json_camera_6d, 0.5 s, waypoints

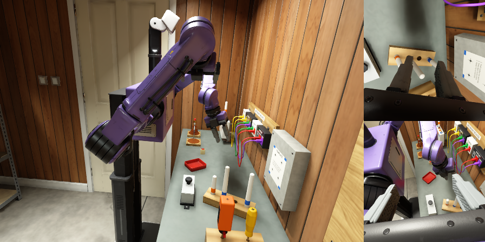R 55 -142 660, 10 21 97, 99 8 -12, 94. L 191 81 936, 36 91 21, 84 -22 -50, 40. Base. Camera 642, 5 -95 -30
{"right": {"position": [0.055, -0.142, 0.660], "rotation": [0.106, -0.974, 0.202, 0.990, 0.084, -0.116], "gripper": 0.094}, "left": {"position": [0.191, 0.081, 0.936], "rotation": [0.405, -0.356, 0.842, 0.841, -0.217, -0.496], "gripper": 0.040}, "base": [0.000, 0.000, 0.000]}

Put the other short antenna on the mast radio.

{"right": {"position": [0.055, -0.142, 0.660], "rotation": [0.106, -0.974, 0.201, 0.990, 0.084, -0.116], "gripper": 0.094}, "left": {"position": [0.150, 0.163, 0.889], "rotation": [0.483, -0.244, 0.841, 0.874, 0.179, -0.451], "gripper": 0.040}, "base": [0.000, 0.000, 0.000]}
